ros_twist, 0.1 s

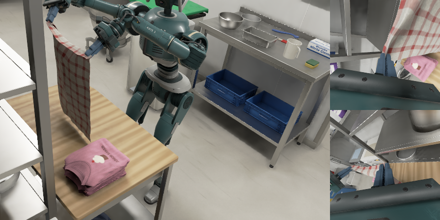R 594 -139 1310, 69 56 -46, 38 -82 -42, 2. L 594 151 1281, 83 -1 -56, -56 0 -83, 2. Base. Camera 1255 1126 1892, -62 -52 -58, -71 69 14

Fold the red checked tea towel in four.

right_twist: {linear: {x: 0.150, y: -0.006, z: 0.030}, angular: {x: 0.00, y: -0.31, z: 0.00}}
right_gripper: {position: 0.000}
left_twist: {linear: {x: 0.148, y: -0.003, z: 0.031}, angular: {x: 0.03, y: -0.26, z: 0.00}}
left_gripper: {position: 0.000}
cmd_vel: {linear: {x: 0.000, y: 0.000}, angular: {z: 0.00}}
